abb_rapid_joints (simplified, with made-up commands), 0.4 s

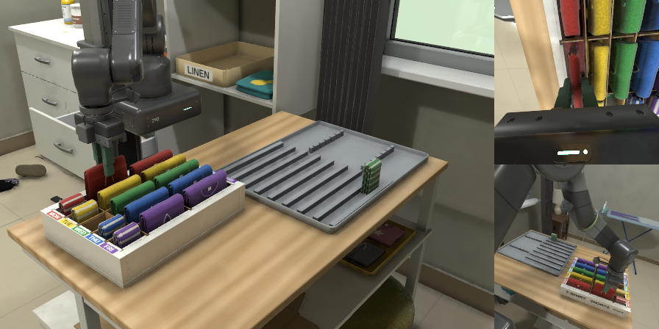R joints 41 50 75 0 54 45, 441 -420 128, 0 0 -100, 100 6 0, 15. Torso joints 471. Base. Camera 1324 -944 638, -59 66 -45, 74 67 1
MoveAbsJ [41.1,50.4,75.5,-0.2,54.2,45.5], v10, fine, tool0;
g_MoveTo 15.3;
Set_torso [470.7];
Set_base [0.0,0.0,0.0];

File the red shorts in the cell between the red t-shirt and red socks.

MoveAbsJ [41.2,53.6,76.5,0.0,49.5,45.3], v100, fine, tool0;
g_MoveTo 34.3;
Set_base [0.0,-0.1,0.0];
